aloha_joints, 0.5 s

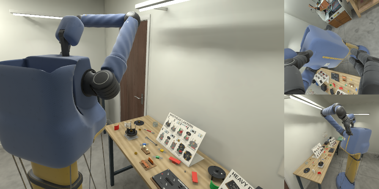R joints 131 2 -88 99 -26 93 -143, 299 251 1701, -76 -18 -63, 50 47 -73, 114, tips 0 -70 177, 15 67 179, -15 67 179. Torso joints 933. Base. Camera -682 -696 1780, 90 30 -32, 32 -95 3
[2.286, 0.030, -1.544, 1.730, -0.450, 1.624, -2.490, 0.75, 0.000, -0.070, 0.177, 0.015, 0.067, 0.179, -0.015, 0.067, 0.179, 0.933, 0.000, 0.000, 0.000]

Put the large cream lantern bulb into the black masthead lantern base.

[2.082, 0.323, -1.544, 2.041, -0.564, 1.220, -2.247, 0.76, 0.000, -0.071, 0.177, 0.015, 0.068, 0.178, -0.015, 0.068, 0.178, 0.932, 0.000, 0.000, 0.000]
